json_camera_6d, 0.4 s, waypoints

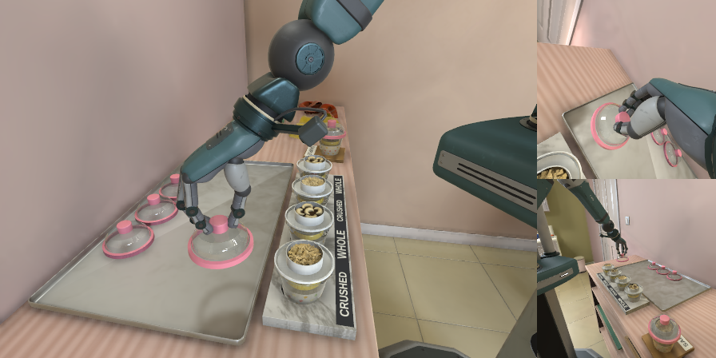R -70 58 395, 1 89 46, -98 9 -16, 19, tips 15 28 124, 22 62 125, 4 64 125. Base. Camera 375, -2 -89 -46
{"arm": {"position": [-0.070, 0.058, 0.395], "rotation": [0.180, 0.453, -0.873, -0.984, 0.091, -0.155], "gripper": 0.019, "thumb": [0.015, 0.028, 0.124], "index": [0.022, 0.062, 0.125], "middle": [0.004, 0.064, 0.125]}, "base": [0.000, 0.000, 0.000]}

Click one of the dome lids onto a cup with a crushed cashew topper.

{"arm": {"position": [0.018, 0.050, 0.381], "rotation": [0.226, 0.442, -0.868, -0.974, 0.124, -0.190], "gripper": 0.005, "thumb": [0.016, 0.042, 0.121], "index": [0.021, 0.052, 0.123], "middle": [0.004, 0.059, 0.123]}, "base": [0.000, 0.000, 0.000]}
